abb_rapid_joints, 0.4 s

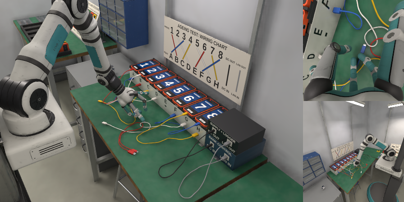R joints -35 49 114 -87 38 -28, 562 164 42, 52 -38 -76, -61 46 -64, 26, tips 0 -21 146, 112 -37 130, 12 17 147, -12 17 147, -113 -37 129. Torso joints 737. Base. Camera 29 -805 861, 43 70 -57, 85 -53 -1
MoveAbsJ [-34.9,48.6,113.6,-86.7,37.6,-27.8], vmax, fine, tool0;
g_MoveTo 26.2;
Set_thumb [0.0,-21.1,146.4];
Set_index [112.3,-36.6,129.7];
Set_middle [12.3,17.3,147.0];
Set_ring [-12.2,17.0,146.7];
Set_little [-113.3,-36.9,128.7];
Set_torso [737.3];
Set_base [0.0,0.0,0.0];

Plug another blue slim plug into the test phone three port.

MoveAbsJ [-34.6,49.3,109.3,-72.8,41.9,-32.6], vmax, fine, tool0;
g_MoveTo 32.3;
Set_thumb [0.0,-24.4,146.4];
Set_index [113.8,-37.3,128.2];
Set_middle [13.7,18.7,146.9];
Set_ring [-14.5,19.3,146.7];
Set_little [-112.6,-36.2,129.6];
